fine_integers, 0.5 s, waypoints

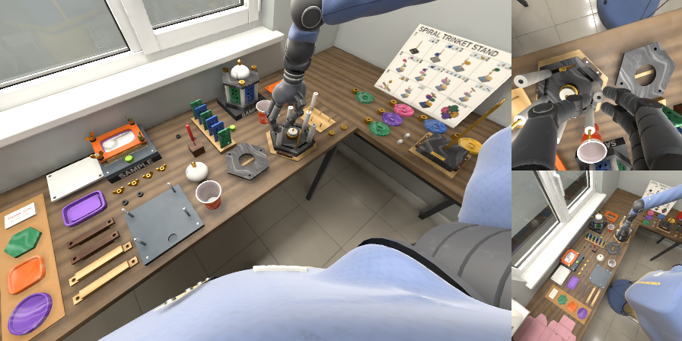R 649 -221 137, -1 7 -100, -12 99 7, 17, tips 0 -21 176, 15 19 178, -15 19 178. Base. Camera 127 -20 648, 55 -10 -83, -19 -98 0
64882,-22134,13738,1949,-31268,-1170,1750,0,-2110,17633,1517,1910,17818,-1517,1870,17788,0,0,0

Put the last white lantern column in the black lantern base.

70994,-28861,17282,1950,-31255,-1168,2503,0,-2404,17630,1517,2320,17819,-1517,2370,17788,-2,1,-1
